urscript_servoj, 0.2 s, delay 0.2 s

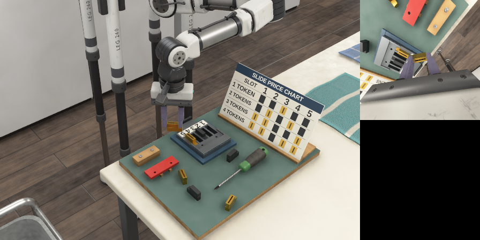R joints -30 101 90 118 -98 -84 -51, 620 -214 96, 3 -2 -100, -59 -81 0, 33. Torso joints 654. Camera 1483 -721 915, -66 41 -63, 52 85 0
servoj([-0.5278, 1.7602, 1.5634, 2.0623, -1.7121, -1.4691, -0.8983])
rq_move(180)
set_torso([0.654])

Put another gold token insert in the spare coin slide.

servoj([-0.7659, 1.7155, 1.5266, 2.1040, -1.7057, -1.5242, -0.0526])
rq_move(255)
